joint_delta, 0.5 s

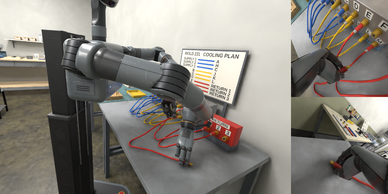R joints 81 29 -102 71 -96 98 -14, 489 -118 836, -1 -5 -100, -29 -96 5, 13, tips 17 36 123, 25 66 125, 6 65 126, -13 40 67. L joints 81 66 -88 116 -91 74 9, 432 97 947, 32 -48 -82, 45 -68 58, 9, tips 16 -32 124, 24 -58 125, 6 -56 125, -13 -42 56. Torso joints 685. Base. Camera 347 -657 1279, -10 95 -30, 99 13 8

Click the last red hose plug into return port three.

R495497497494499497496487t504528486i499481493m500483491r500500495 L501498501497502502499491t506463483i498520491m500517490r500500500 B500500500
